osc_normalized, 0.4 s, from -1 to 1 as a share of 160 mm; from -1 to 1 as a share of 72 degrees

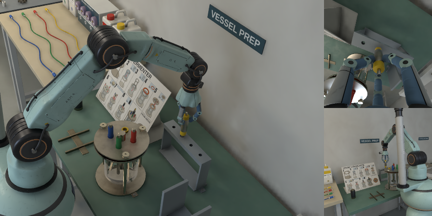R 570 -62 1039, 0 0 -100, -10 -100 0, 22, tips 0 -17 146, 17 10 146, -18 11 146. Base. Camera -193 -899 2036, 46 61 -65, 83 -55 8

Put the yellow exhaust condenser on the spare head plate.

[-0.116, 0.049, 0.426, 0.000, 0.000, 0.000, 0.90, 0.000, 0.025, -0.014, -0.026, -0.010, -0.017, 0.028, -0.015, -0.017, 0.000, 0.000, 0.000]
